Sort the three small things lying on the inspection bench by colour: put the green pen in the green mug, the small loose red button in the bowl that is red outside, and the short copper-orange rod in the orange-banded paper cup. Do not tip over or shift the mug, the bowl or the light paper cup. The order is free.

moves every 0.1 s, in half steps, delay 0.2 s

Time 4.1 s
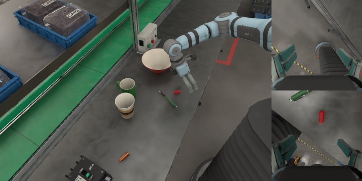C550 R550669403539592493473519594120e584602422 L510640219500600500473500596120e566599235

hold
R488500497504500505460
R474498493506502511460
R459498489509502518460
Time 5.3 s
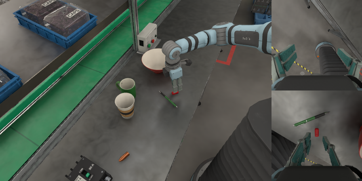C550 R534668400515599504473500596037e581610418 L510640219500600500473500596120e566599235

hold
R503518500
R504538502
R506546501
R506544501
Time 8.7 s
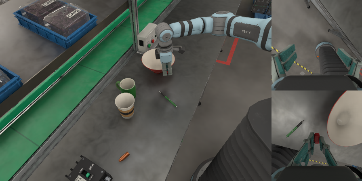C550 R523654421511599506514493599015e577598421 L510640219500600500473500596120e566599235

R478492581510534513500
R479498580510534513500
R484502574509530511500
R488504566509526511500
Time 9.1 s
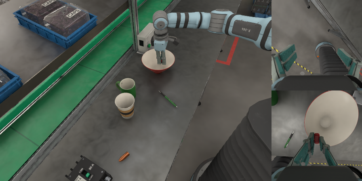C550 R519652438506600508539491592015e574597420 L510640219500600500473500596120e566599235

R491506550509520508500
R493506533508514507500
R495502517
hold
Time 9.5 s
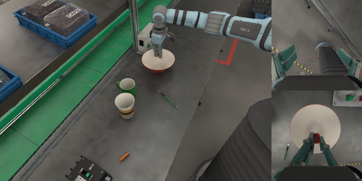C550 R517653448501599511553490584015e572598419 L510640219500600500473500596120e566599235

hold
hold
R502514499
R502530499
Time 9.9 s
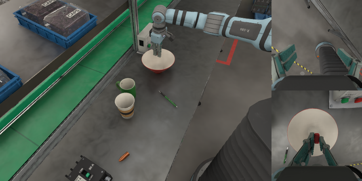C550 R516653449501599512553489584015e571598419 L510640219500600500473500596120e566599235

R500550500
R500560500
R500564500
R500562500
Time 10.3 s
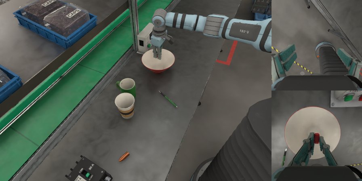C550 R517662449501599512553490584015e570603416 L510640219500600500473500596120e566599235

R499552498
R499542498
R500528500
R500516500501500502513
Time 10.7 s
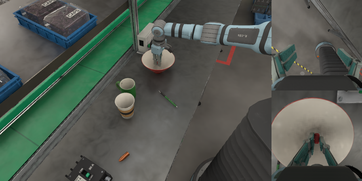C550 R516673449501599512553490584015e568608413 L510640219500600500473500596120e566599235

R500506500
R500502500500500500500
hold
hold
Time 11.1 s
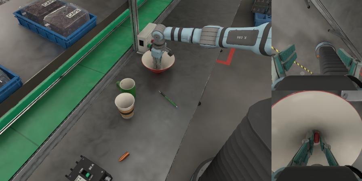C550 R517676449500599512553490584028e567609412 L510640219500600500473500596120e566599235

hold
R500484500
R500466500
R502440499
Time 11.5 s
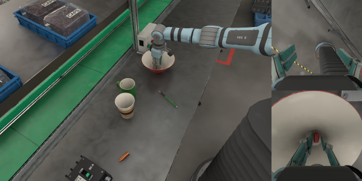C550 R516676449501599512553490584028e567608412 L510640219500600500473500596120e566599235

R501422492499502498500
R500420464496510498500
R499432434493516498504
R499454414493520498500
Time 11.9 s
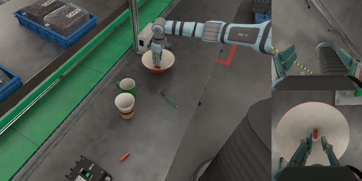C550 R516662448501599512554489583028e571602417 L510640219500600500473500596120e566599235

R501472408490520497500
R503490398492522499500
R507506395490522500500
R509528396488522501500
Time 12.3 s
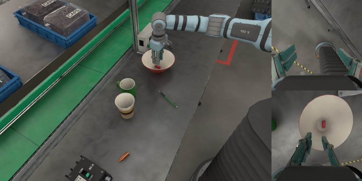C550 R516654428503600509567492574032e574601419 L510640219500600500473500596120e566599235

R509546401490522503500
R509556414490520503500
R507558425491518505500
R505546445492514503500
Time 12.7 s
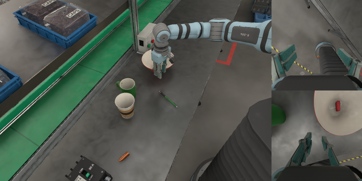C550 R518662408502600504577496563032e576609416 L510640219500600500473500596120e566599235

R503532462494510502500
R501514482
hold
R502500499
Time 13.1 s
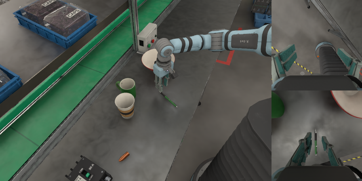C550 R518669400500600500582500558032e577616413 L510640219500600500473500596120e566599235

hold
R500504500
R500518500
R500536500
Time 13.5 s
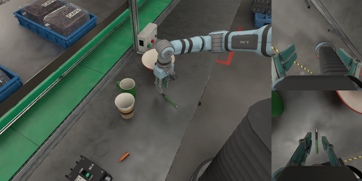C550 R518669399500600500582500558032e577616413 L510640219500600500473500596120e566599235

R502546499
R502544499
R500532500
R500520500
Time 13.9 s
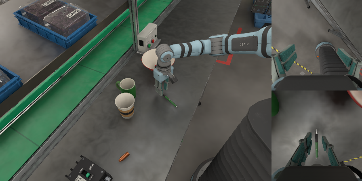C550 R518678399501600499582500558032e577621410 L510640219500600500473500596120e566599235

R500508500
hold
hold
R500500500500500500475
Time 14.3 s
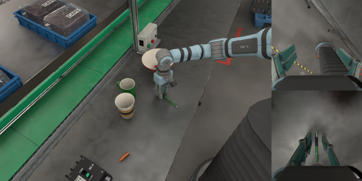C550 R518680399500600500582500558032e578622408 L510640219500600500473500596120e566599235

hold
hold
hold
hold
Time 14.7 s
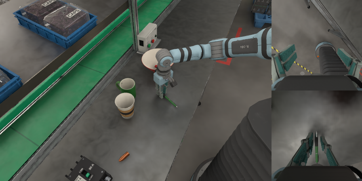C550 R518680399500600500582500558008e578622408 L510640219500600500473500596120e566599235

hold
R500500500500500500497
hold
hold
hold
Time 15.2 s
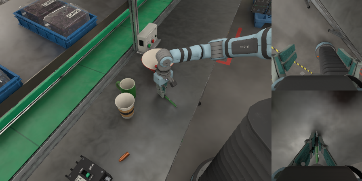C550 R518680399500600500582500558008e578622408 L510640219500600500473500596120e566599235

hold
R500486500
R498468501501498502500
R488448501506494508500
R474436503512490516500
R460438504516486520500
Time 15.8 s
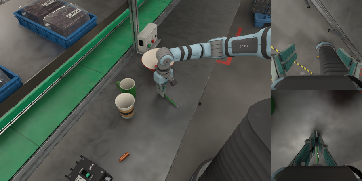C550 R518676400499600501581500559008e577619411 L510640219500600500473500596120e566599235

R452444504519484524500
R448446505520482528500
R448448505521482529500
R445448505520484528500
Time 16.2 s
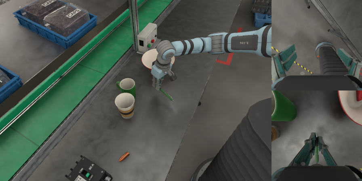C550 R509663400483598512574505567008e576616412 L510640219500600500473500596120e566599235

R445446505520482528500
R445444505521482529500
R447444504521482529500
R446446502521484529500
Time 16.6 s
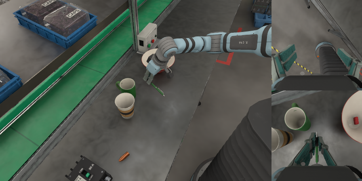C550 R497651402460589523563508578008e574616411 L510640219500600500473500596120e566599235

R446446502522484528500
R447448504522484528500
R446448502522482531500
R447452501521482529500
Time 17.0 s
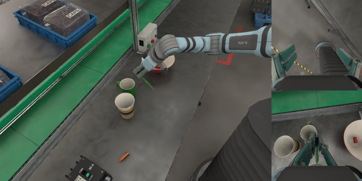C550 R487641402443577529553507585008e571617409 L510640219500600500473500596120e566599235

R450456501522484528500
R453466502521484527500
R458478502517486525500
R470490501512490519500
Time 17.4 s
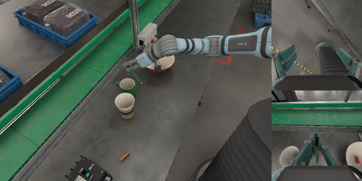C550 R476632403426559531541503591008e571619407 L510640219500600500473500596120e566599235

R480496500508494514500
R492500499
hold
hold
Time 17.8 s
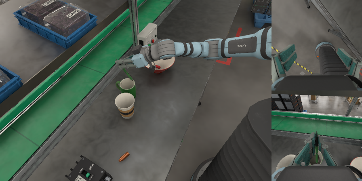C550 R470629403418548531535500594008e571621406 L510640219500600500473500596120e566599235

R500500500
R500502500
R500514500
R500532500
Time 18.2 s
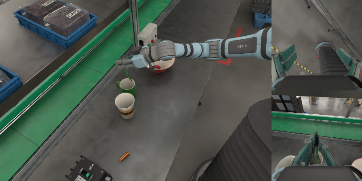C550 R470630403417547531535500594008e571621406 L510640219500600500473500596120e566599235

R500552500
R500566500
R502574499
R502570499
